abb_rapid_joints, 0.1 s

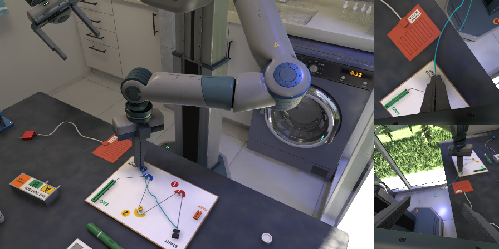R joints 25 43 -24 133 -84 88 -17, 383 -114 254, -18 73 -67, 96 -3 -28, 128. L joints 39 50 -65 116 -126 84 -51, 484 258 27, 7 -6 -100, -93 35 -9, 0. Torso joints 878. Base. Camera 852 759 651, -59 -51 -62, -65 76 1
T_ROB_R: MoveAbsJ [25.1,42.5,-23.6,132.8,-83.9,88.0,-16.7], vmax, fine, tool0;
T_ROB_R: g_MoveTo 128.0;
T_ROB_L: MoveAbsJ [39.1,50.0,-64.8,116.4,-126.4,84.0,-50.9], vmax, fine, tool0;
T_ROB_L: g_MoveTo 0.1;
Set_torso [878.0];
Set_base [0.0,0.0,0.0];

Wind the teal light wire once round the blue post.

T_ROB_L: g_MoveTo 0.0;
